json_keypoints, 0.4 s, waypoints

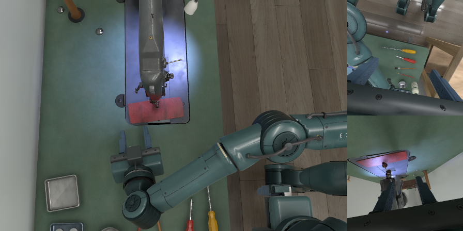R 653 -257 103, 13 -83 -55, 99 15 0, 45. L 413 -53 347, 0 0 -100, 0 100 0, 110. Camera 560 -126 881, -1 -22 -98, -100 4 0
{"right": {"points": [637.1, -157.4, 168.9, 620.3, -261.5, 103.0, 684.7, -251.5, 103.1]}, "left": {"points": [412.9, -53.3, 466.8, 413.0, 11.7, 346.8, 413.0, -118.3, 346.8]}}

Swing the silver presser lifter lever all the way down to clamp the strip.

{"right": {"points": [634.3, -123.5, 164.4, 597.1, -236.0, 102.1, 713.3, -211.8, 102.0]}}
